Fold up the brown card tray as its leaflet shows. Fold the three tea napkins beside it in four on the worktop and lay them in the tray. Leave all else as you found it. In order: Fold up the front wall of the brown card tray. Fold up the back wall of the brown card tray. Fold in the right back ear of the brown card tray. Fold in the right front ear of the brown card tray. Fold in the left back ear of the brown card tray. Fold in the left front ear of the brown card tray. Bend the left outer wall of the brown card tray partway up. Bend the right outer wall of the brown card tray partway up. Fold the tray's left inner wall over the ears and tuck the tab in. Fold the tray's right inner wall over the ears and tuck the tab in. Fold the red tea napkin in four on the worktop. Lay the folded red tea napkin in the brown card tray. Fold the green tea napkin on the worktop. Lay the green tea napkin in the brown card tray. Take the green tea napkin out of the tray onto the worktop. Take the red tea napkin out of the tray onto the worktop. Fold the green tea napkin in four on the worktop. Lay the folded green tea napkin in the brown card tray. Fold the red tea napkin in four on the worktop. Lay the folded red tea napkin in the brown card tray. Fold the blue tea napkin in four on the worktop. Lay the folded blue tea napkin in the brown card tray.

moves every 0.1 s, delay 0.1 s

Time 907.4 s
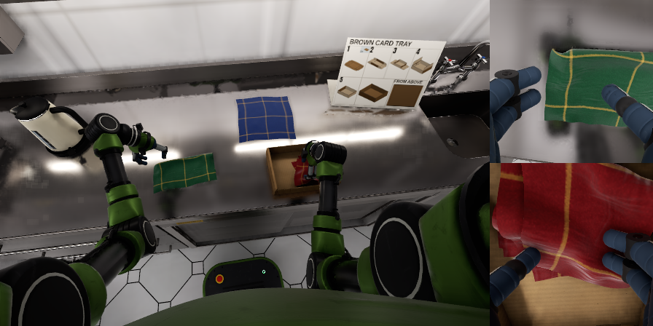C561 R565705358500600500514500401057t500462645i512537646m488536647e554656255 L411689360499600506597500524055t500537645i512465646m488464647e429647274

R494500498
R494500498
R495500498
hold
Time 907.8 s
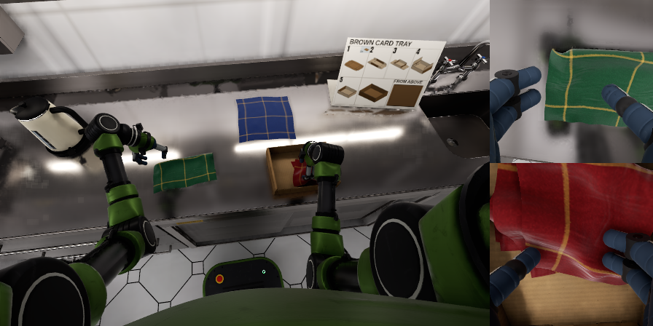C561 R563705357500600500514500401057t500462645i512537646m488536647e554656254 L411689360499600506597500524055t500537645i512465646m488464647e429647274

hold
hold
R500499499
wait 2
R498500499
R497501498
R495502498
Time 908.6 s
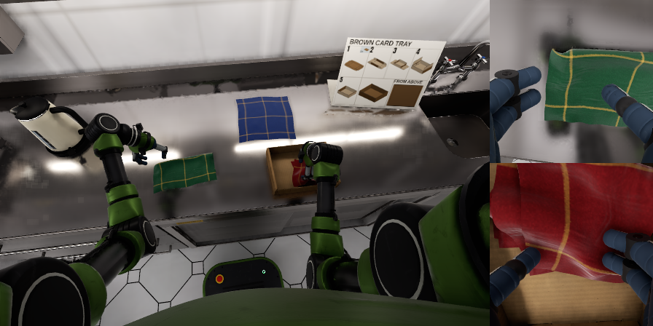C561 R562705357500600500515500401057t500462645i512537646m488536647e554656254 L411689360499600506597500524055t500537645i512465646m488464647e429647274

R494502497499500500500
R492502497
R491501497
R490501497
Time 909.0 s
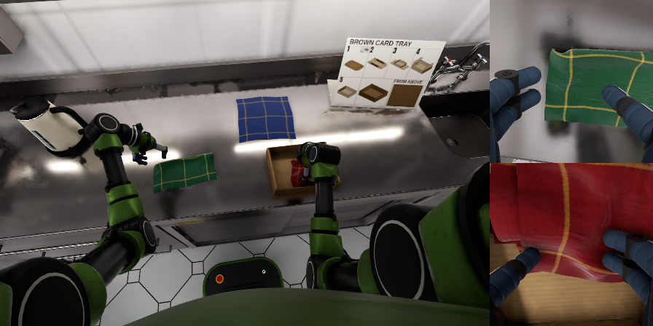C561 R560706357500600500515500401057t500462645i512537646m488536647e554656253 L411689360499600506597500524055t500537645i512465646m488464647e429647274

R491501497
R491501497
R492501498i500499501
R492500498
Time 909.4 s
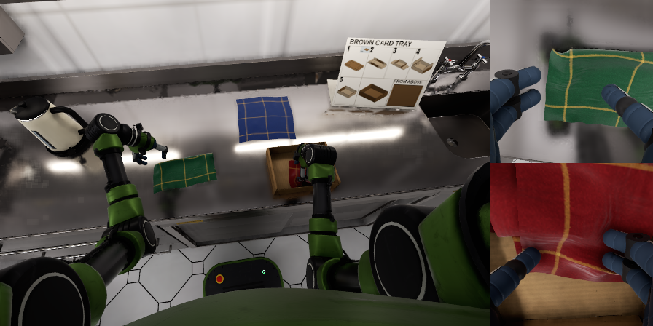C561 R557706356500600499515499401057t500462645i512537646m488536647e554656253 L411689360499600506597500524055t500537645i512465646m488464647e429647274

R494500498
hold
hold
hold
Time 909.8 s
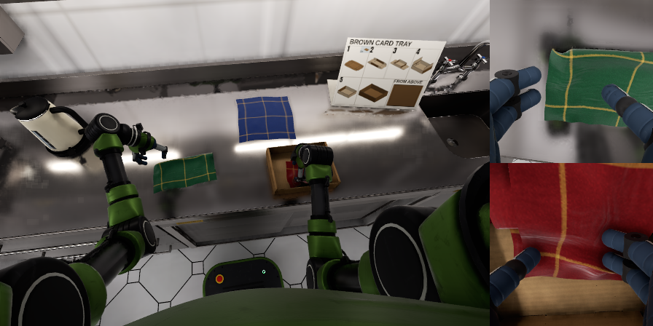C561 R555707356500600499515499401057t500462645i512536647m488536647e554656252 L411689360499600506597500524055t500537645i512465646m488464647e429647274

hold
R500500499
R500501499
R500502499m500499500
R500503499i500500499
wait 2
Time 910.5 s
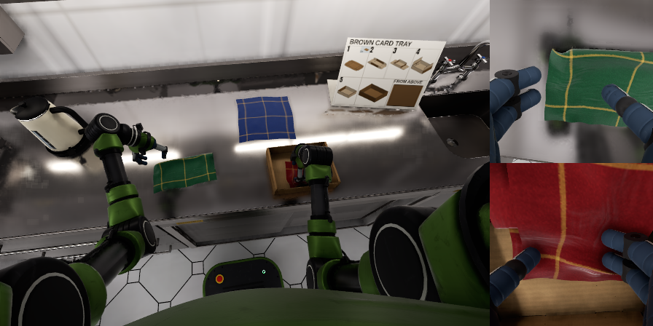C561 R555707356500600499515499401056t500462645i512535647m488536646e554656252 L411689360499600506597500524055t500537645i512465646m488464647e429647274

hold
hold
Ri500501501
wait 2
Rt500505500i500496500m500495500
Ri500495500
R500502499t500505500
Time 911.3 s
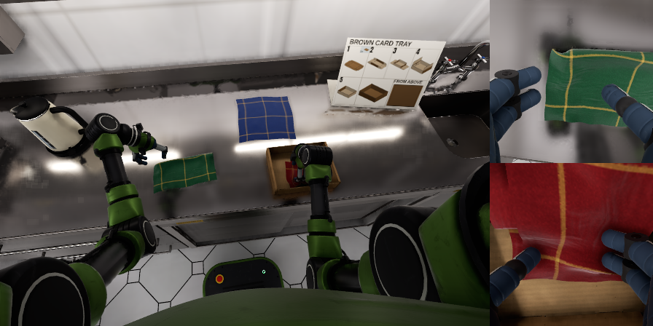C561 R555707356500600499515499401055t500464645i512535646m488535646e554656253 L411689360499600506597500524055t500537645i512465646m488464647e429647275

Rt500504500i500495500m500495500
Rt500505500
Ri500495500m500495500
Rt500504500m500496500
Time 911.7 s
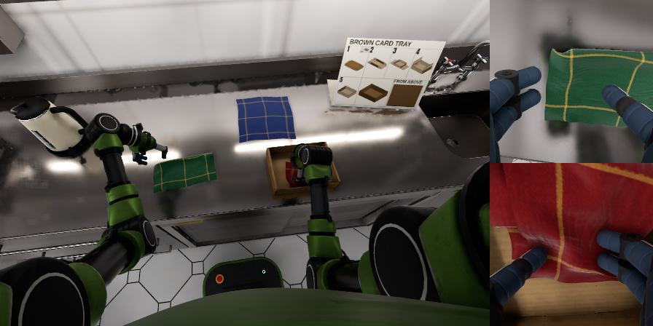C561 R555707356500600499515499401045t500469645i512531646m488531646e554656253 L411689361499600506597500524055t500537645i512465646m488464647e429647275

Rt500504500i500496500m500496500
Rt500504500i500496500m500496500
Rt500504500i500496500m500496500
Rt500504500i500496500m500496500
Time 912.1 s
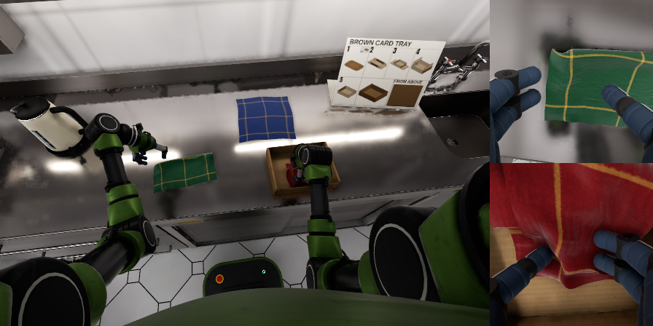C561 R555707356500600499515499401037t500474645i512528646m488527646e554656253 L411689361499600506597500524055t500537645i512465646m488464647e429647275

Rt500504500i500496500m500496500
Rt500504500i500496500m500496500
Rt500504500i500496500m500496500
Rt500504500i500501500m500496500
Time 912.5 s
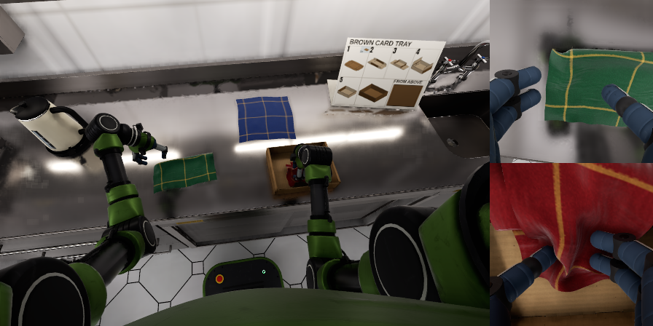C561 R555707356500600499515499401029t500479645i512525646m488524646e554656253 L411689361499600506597500524055t500537645i512465646m488464647e429647275

Rt500504500m500496500
R501502499t500504500m500496500
Rt500504500m500496500
Rt500504500m500495500
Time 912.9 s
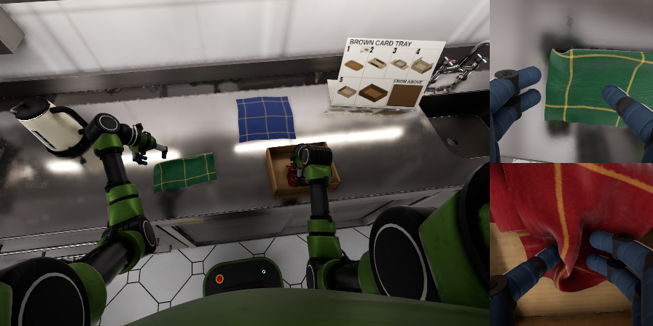C561 R555707356500600499515499401023t500483645i512525646m488521646e554656252 L411689360499600506597500524055t500537645i512465646m488464647e429647275

Rt500504500
Rt500504500m500495500
Rt500504500m500495500
Rt500504500m500495500
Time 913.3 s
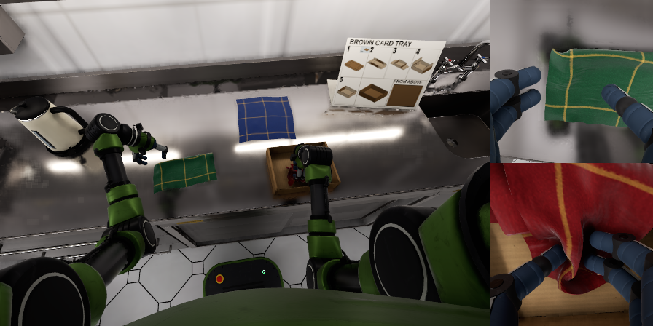C561 R555707356500600499515499401017t500488645i512525646m488518647e554656253 L411689360499600506597500524055t500537645i512465646m488464647e429647275

Rt500504500m500494500
Rt500504500m500494500
Rt500505500m500499500
Rt500505500
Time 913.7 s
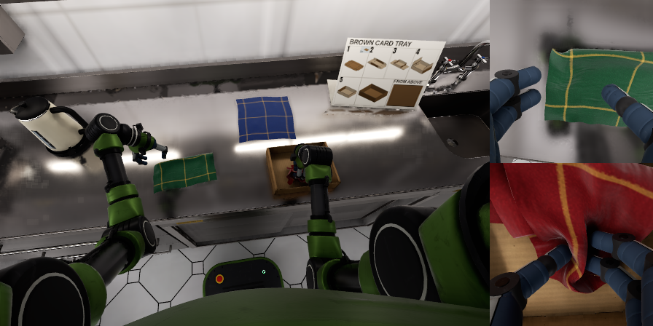C561 R555707356500600499515499401011t500492645i512525646m488515647e554656253 L411689361499600506597500524055t500537645i512465646m488464647e429647275

R500501499t500505500
R500502499t500506497i500497500m500493498
Rt500516490i500487497m500484494
Rt500524483i500479493m500476489
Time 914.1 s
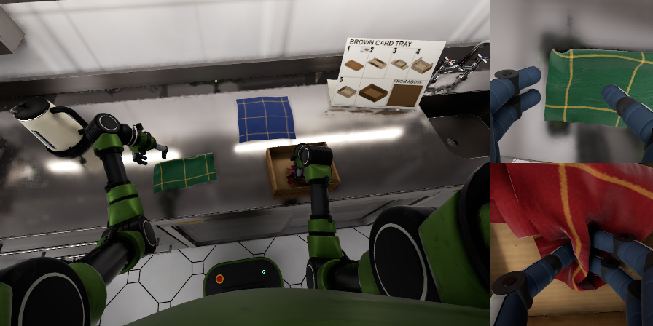C561 R555707356500600500515500401007t500496646i512525646m488515647e554656252 L411689361499600506597500524055t500537645i512465646m488464647e429647275

Rt500524483i500480493m500476489
hold
hold
hold
R501502498
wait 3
R500503498
hold
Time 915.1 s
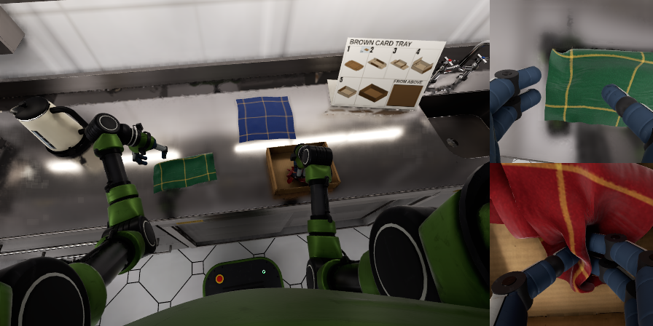C561 R555707356500600500514500401000t500499643i512517644m488514646e554656252 L411689360499600506597500524055t500537645i512465646m488464647e429647275

R500502498
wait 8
R501503498
hold
R500502498
hold
hold
hold
R502495499500500499500
R504488499501499498500
R506481500501499497500
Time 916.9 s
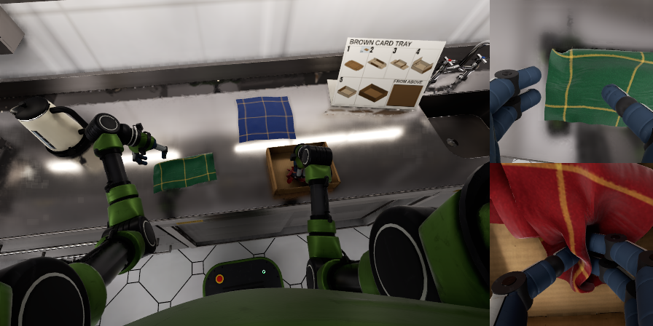C561 R555707356500600500515500401000t500499643i512517644m488514646e554656252 L411689360499600506597500524055t500537645i512465646m488464647e429647275

R508477500501498497500
R508474500501499497500
R509472501501498497500
R509469501501498497500
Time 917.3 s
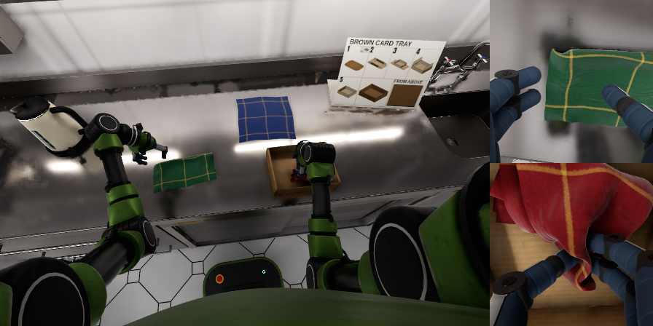C561 R557701356503600500516500401000t500500642i512516644m488514647e554656252 L411689360499600506597500524055t500537645i512465646m488464647e429647274

R510467501501498497500
R511465502500498496500
R513463502500498496500
R514461502500498495500
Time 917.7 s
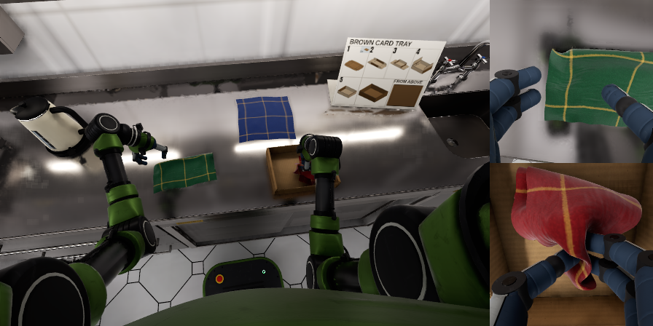C561 R560691357506600502518501402000t500500642i512516644m488514647e554656254 L411689360499600506597500524055t500537645i512465646m488464647e429647274

R515459502501498495500
R516457503501497495500
R517456503501497495500
R517455504501498496500
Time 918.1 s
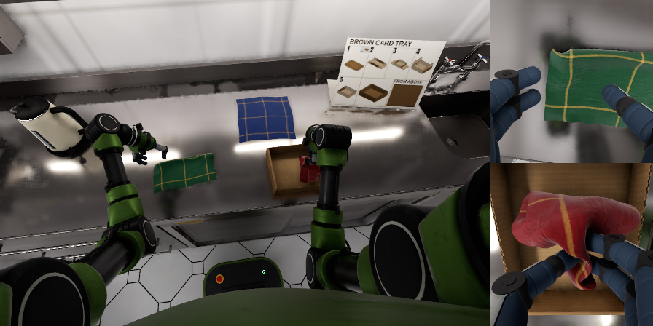C561 R565679358512599502520500402000t500500642i512516644m488514647e554656259 L411689360499600506597500524055t500537645i512465646m488464647e429647274

R516455503501498496500
R515455503
R514456503501499497500
R513457503500500497500
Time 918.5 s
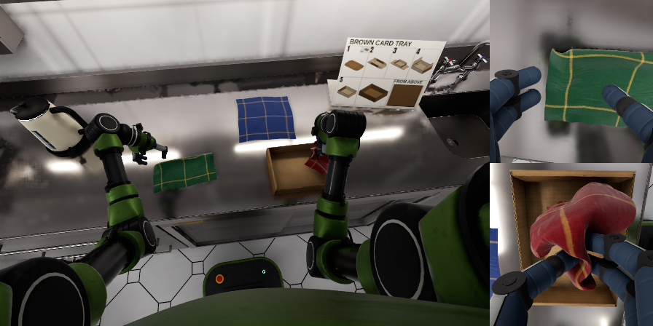C561 R570665359516599504523500403000t500500642i512516644m488514647e555655266 L411689360499600506597500524055t500537645i512465646m488464647e429647274

R511458502500500497500
R510460502
R509463502500500498500
R508466502
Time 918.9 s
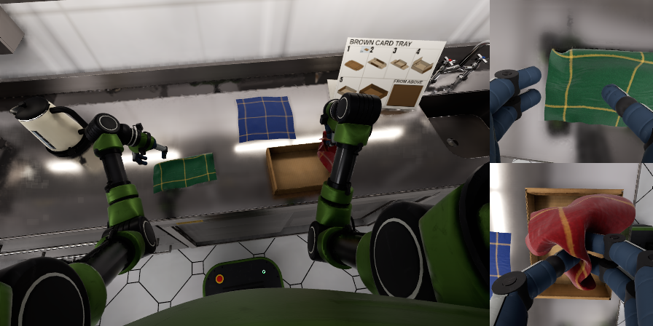C561 R573652360518598504523500403000t500500642i512516644m488514647e557653275 L411689360499600506597500524055t500537645i512465646m488464647e429647274

R508468501
R507470501501500499500
R506472501
R505474501
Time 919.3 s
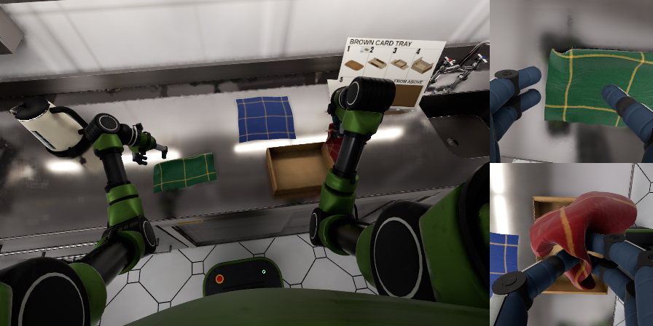C561 R576642361520598505523500403000t500500642i512516644m488514647e559651284 L411689360499600506597500524055t500537645i512465646m488464647e429647274

R504476500500500499500
R503483500
hold
hold
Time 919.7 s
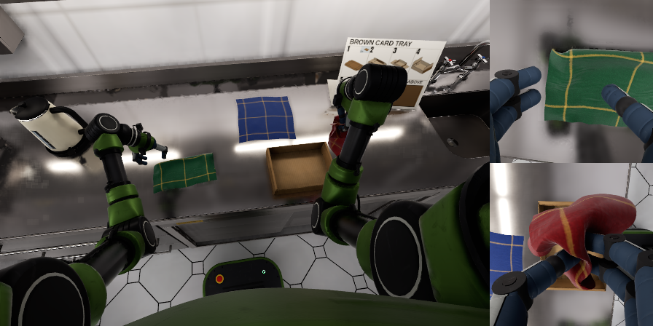C561 R577635362520598505523500403000t500500642i512516644m488514647e560648290 L411689360499600506597500524055t500537645i512465646m488464647e429647274

R500498499
hold
hold
hold
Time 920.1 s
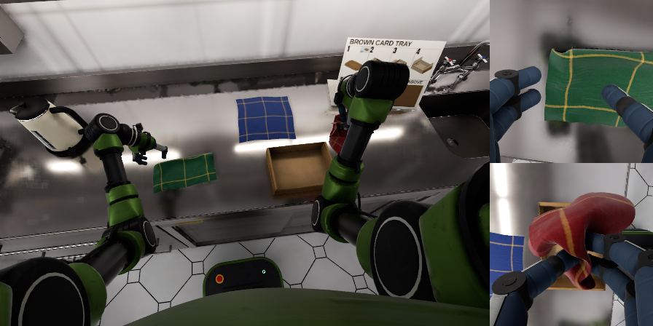C561 R577634362521598505523500403000t500500642i512516644m488514647e561648291 L411689360499600506597500524055t500537645i512465646m488464647e429647274

hold
hold
hold
hold
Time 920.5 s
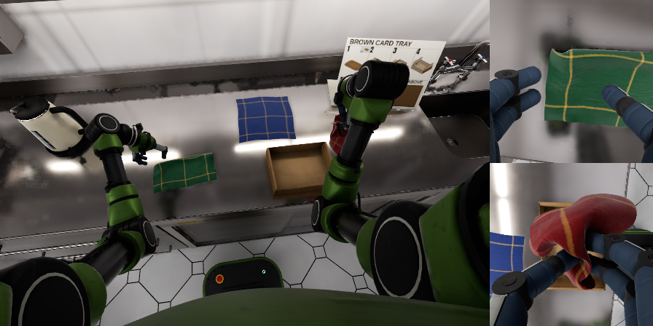C561 R577634362521598505523500403000t500500642i512516644m488514647e561648291 L411689360499600506597500524055t500537645i512465646m488464647e429647274

R509499501
R518499503
R527499506500500501500
R531500507
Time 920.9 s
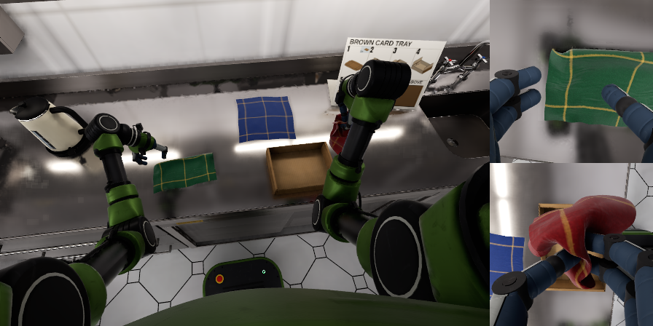C561 R579634362521598505523500403000t500500642i512516644m488514647e561648291 L411689360499600506597500524055t500537645i512465646m488464647e429647274

R535500508500500501500
R538500508
R541500509500500501500
R544499509
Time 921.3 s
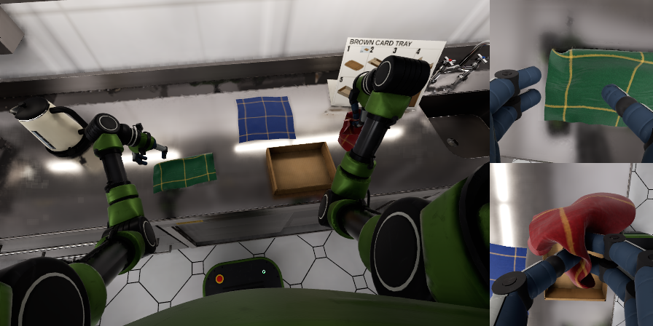C561 R589634365519598505523500403000t500500642i512516644m488514647e566646293 L411689360499600506597500524055t500537645i512465646m488464647e428647274

R548499510500501501500
R551500511500501501500
R554500512500501502500
R556500512
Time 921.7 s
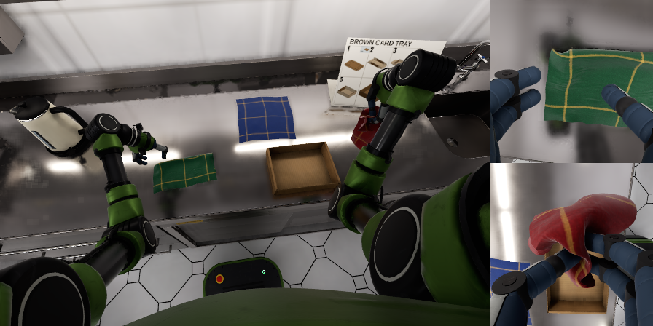C561 R604634368518598504522500403000t500500642i512516644m488514647e573643296 L411689360499600506597500524055t500537645i512465646m488464647e428647274

R557501511500501502500
R557502511500501502500
R556504511500501502500
R554506511500501502500
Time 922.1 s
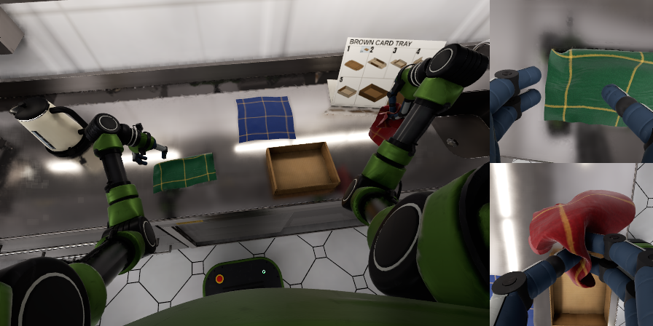C561 R620634370516599503521500402000t500500642i512516644m488514647e582638297 L410689358499600506597500524055t500537645i512465646m488464647e427647272

R552507510
R549508509500501502500
R545508508
R541508507500501502500
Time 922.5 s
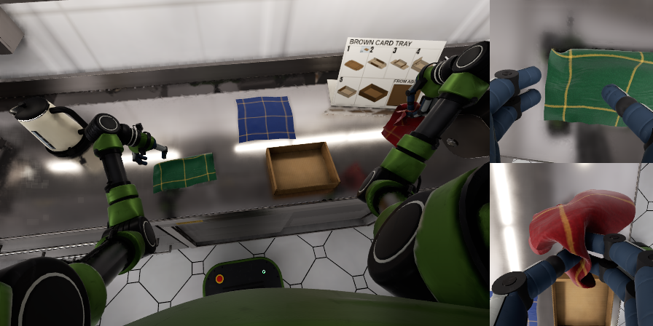C561 R637637374513599503520500402000t500500642i512516644m488514647e590633300 L410689358499600506597500524055t500537645i512465646m488464647e427647272

R537507506
R535507505500501501500
R531506505500501501500
R528506504500501501500
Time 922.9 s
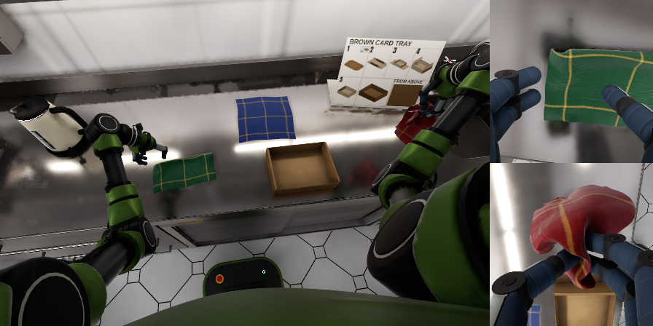C561 R648639376511599502519500402000t500500642i512516644m488514647e597627301 L410689358499600506597500524055t500537645i512465646m488464647e427647272

R519503502
hold
R504499499
R500499499
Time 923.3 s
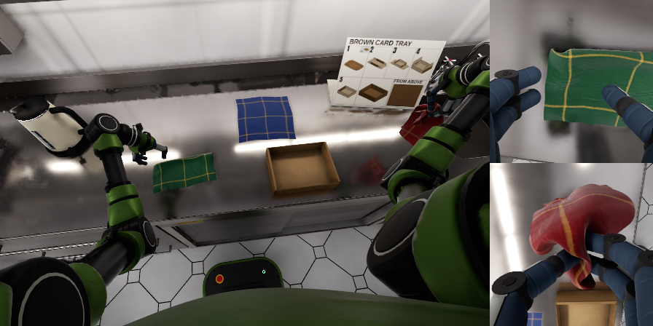C561 R657641377510599502518500402000t500500642i512516644m488514647e601624302 L410689358499600506597500524055t500537645i512465646m488464647e427647272

hold
hold
hold
hold
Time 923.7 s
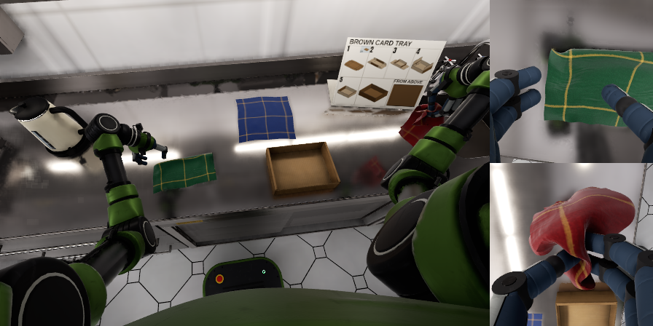C561 R657641377510599502518500402000t500500642i512516644m488514647e601624302 L410689358499600506597500524055t500537645i512465646m488464647e427647272

R498499498
hold
hold
R498498499
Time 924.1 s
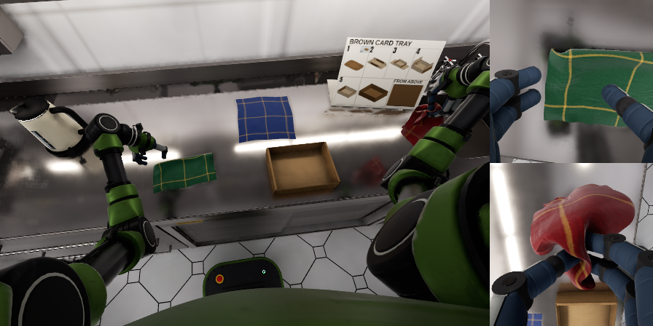C561 R657642377510599502518500402000t500500642i512516644m488514647e601624302 L410689358499600506597500524055t500537645i512465646m488464647e427647272

hold
hold
hold
hold
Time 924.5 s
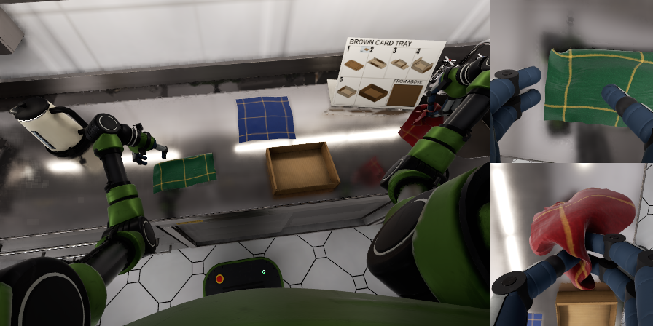C561 R657642377510599502518500402000t500500642i512516644m488514647e601624302 L410689358499600506597500524055t500537645i512465646m488464647e427647272

hold
hold
hold
R505503501
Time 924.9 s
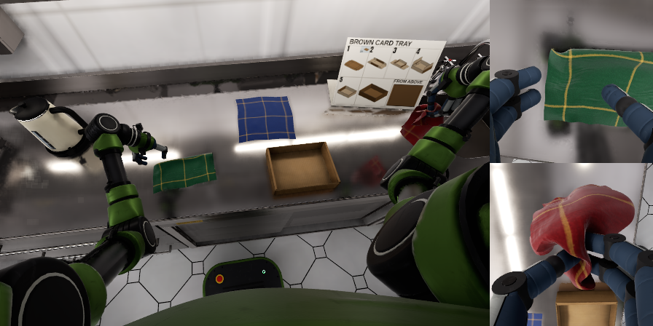C561 R657641377510599502518500402000t500500642i512516644m488514647e601624302 L410689358499600506597500524055t500537645i512465646m488464647e427647272

R511508504500501500500
R516512507
R517515508
R516515508501501500500
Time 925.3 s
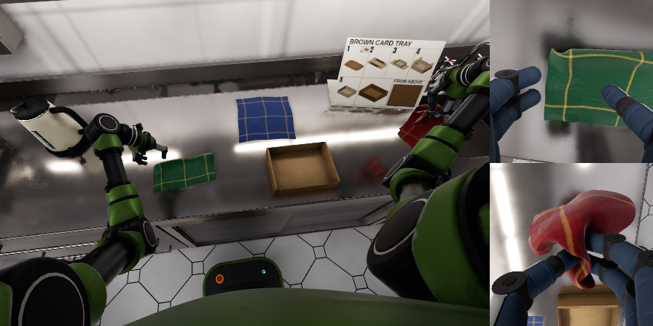C561 R659643378510599502518500402000t500500642i512516644m488514647e602622303 L410689358499600506597500524055t500537645i512465646m488464647e427647272

R514516507
R512517507
R510518506
R508520506500501500500
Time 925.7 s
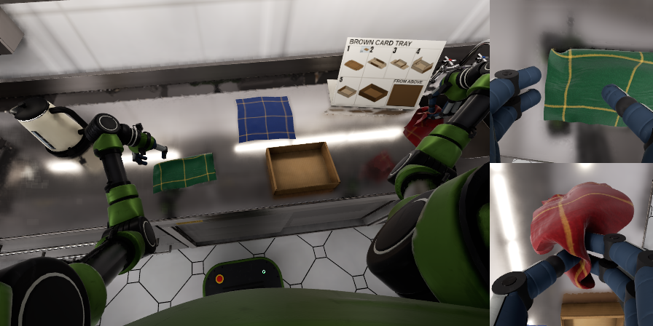C561 R664649381510600502517500401000t500500642i512516644m488514647e604620304 L410689358499600506597500524055t500537645i512465646m488464647e427647272

R505522505
R502523504500502499500
R498525503
R491527501501501498500
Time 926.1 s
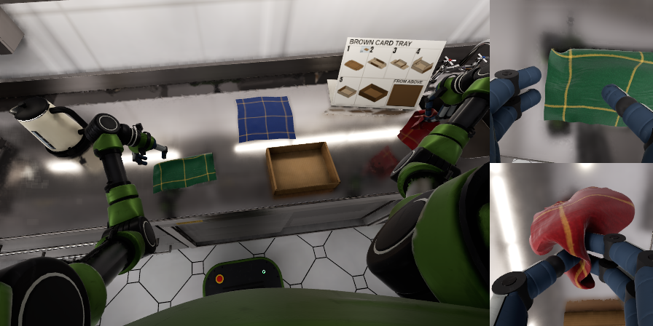C561 R667656384510600501516500401000t500500642i512516644m488514647e605618305 L410689358499600506597500524055t500537645i512465646m488464647e427647272

R485529500501501497500
R480530499501501497500
R477530498501501497500
R475530497
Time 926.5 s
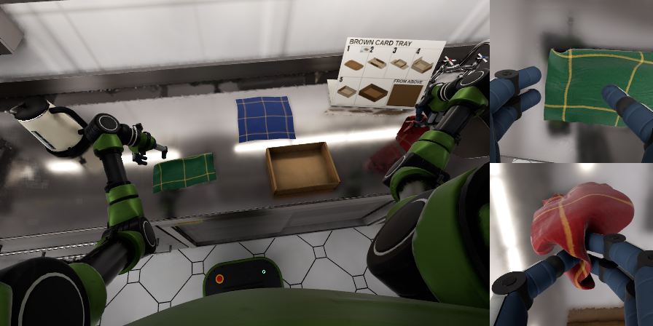C561 R663665384512599502515500401000t500500642i512516644m488514647e601623303 L410689358499600506597500524055t500537645i512465646m488464647e427647272

R473529495
R471528495
R469527494
R467526494
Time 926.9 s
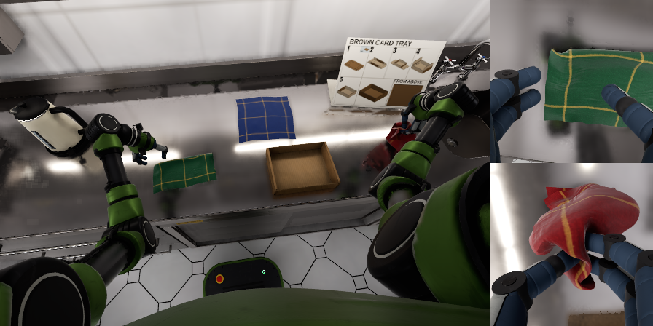C561 R656675384514599502514500401000t500500642i512516644m488514647e594630300 L410689358499600506597500524055t500537645i512465646m488464647e427647272

R466525494
R467524494
R467524494
R468524494500500501500
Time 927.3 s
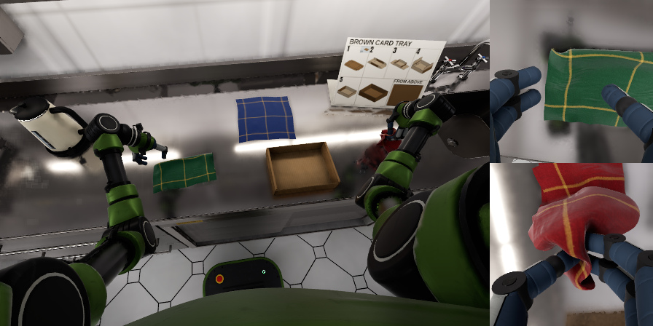C561 R646683382514599502514500401000t500500642i512516644m488514647e587637296 L410689358499600506597500524055t500537645i512465646m488464647e427647272

R469524494500500502500
R470523494500500502500
R471521494499500503500
R472520494499500503500
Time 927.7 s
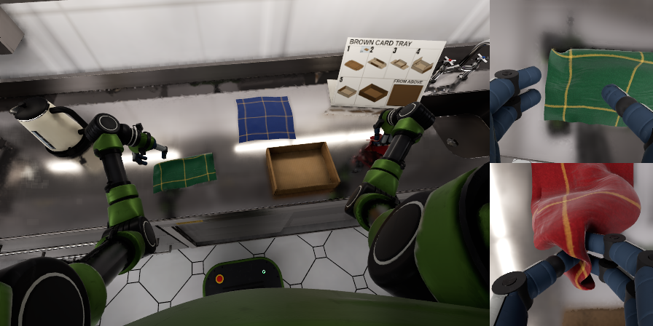C561 R636691381512599502514501401000t500500642i512516644m488514647e582641292 L410689358499600506597500524055t500537645i512465646m488464647e427647272

R473518495500500503500
R473518495500500503500
R475516495500500504500
R476516495499500505500
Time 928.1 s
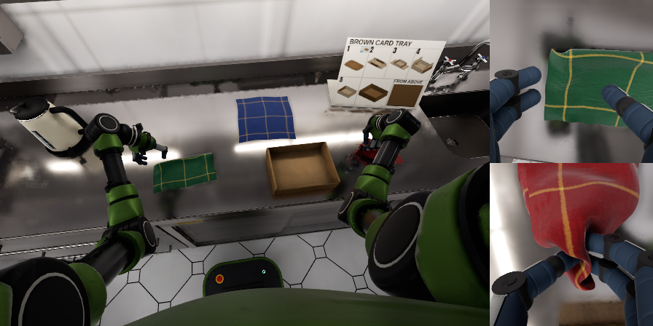C561 R628697380509600502514500401000t500500642i512516644m488514647e577644289 L410689358499600506597500524055t500537645i512465646m488464647e427647272

R477514496499500505500
R478513496499500505500
R479511496500500504500
R480509496500500504500
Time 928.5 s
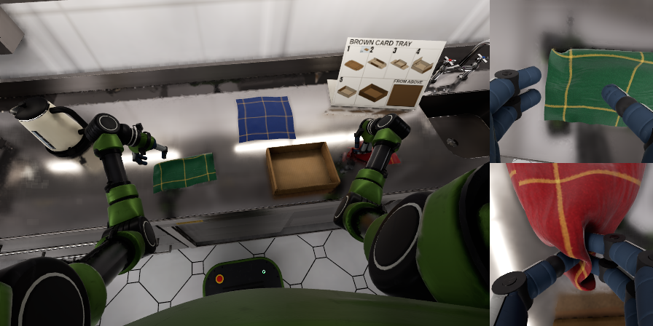C561 R621702379504600501514500401000t500500642i512516644m488514647e575646287 L410689358499600506597500524055t500537645i512465646m488464647e427647272

R480507496500500503500
R480506496
R481505496500500502500
R486503497
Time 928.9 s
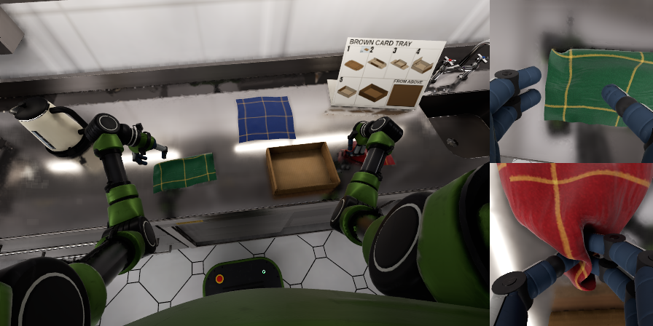C561 R614705378501600500514500401000t500500642i512516644m488514647e572647285 L410689358499600506597500524055t500537645i512465646m488464647e427647272

hold
R496500498
hold
hold
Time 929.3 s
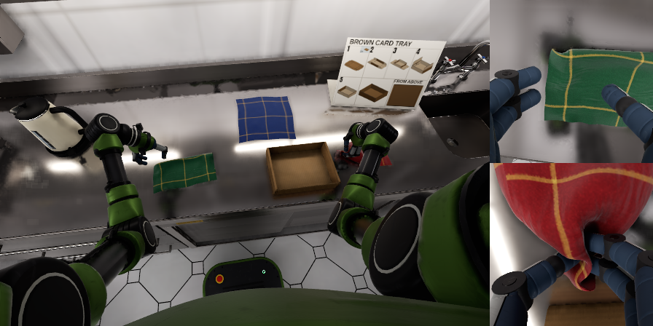C561 R612706380500600501514501401000t500500642i512516644m488514647e572648286 L411689360499600506597500524055t500537645i512465646m488464647e428647274

hold
R500498499t500518488i500488495m500479490
R500497499499500499500t500497499i500501500m500496497
R500496499t500473503i500515502m500515500
R500496499t500467503i500520502m500523500
R500496499500500500500t500467502i500518502m500523501
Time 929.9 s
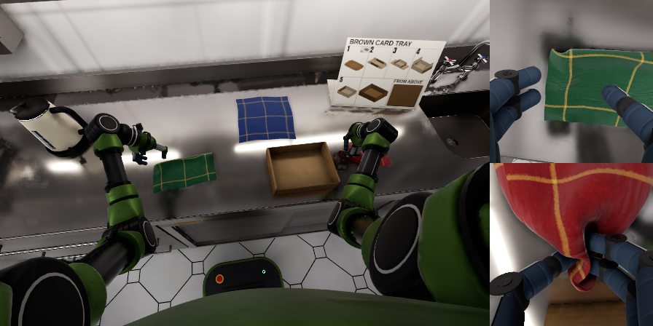C561 R612706380500600500514500401007t500493643i512520645m488515645e572648286 L411689360499600506597500524055t500537645i512465646m488464647e428647274

Rt500483500i500509501m500512500
R499497499t500493500
R499497499
hold
